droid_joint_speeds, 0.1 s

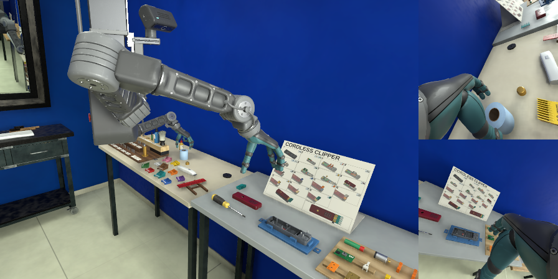R joints 38 126 -49 124 106 -34 8, 392 -509 1217, 0 0 -100, 100 0 0, 96, tips 15 -12 123, 21 106 124, 4 106 125, -13 107 122. L joints -4 32 24 94 58 -78 -47, 456 490 952, -2 -1 -100, -87 49 1, 77, tips 15 -1 124, 24 -92 125, 6 -93 125, -10 -40 66. Torso joints 497. Base. Camera -50 -1126 1534, 38 88 -30, 92 -39 3

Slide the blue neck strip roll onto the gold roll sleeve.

[-0.01, 0.00, 0.00, 0.00, -0.01, 0.00, 0.01, 0.00, 0.000, 0.000, 0.000, 0.000, 0.000, 0.000, 0.000, 0.000, 0.000, 0.000, 0.000, 0.000, 0.02, -0.07, -0.02, -0.16, -0.04, 0.10, -0.15, 0.20, 0.000, 0.000, 0.000, 0.000, 0.000, 0.000, 0.000, 0.000, 0.000, 0.000, 0.000, 0.000, 0.001, 0.000, 0.000, 0.00]
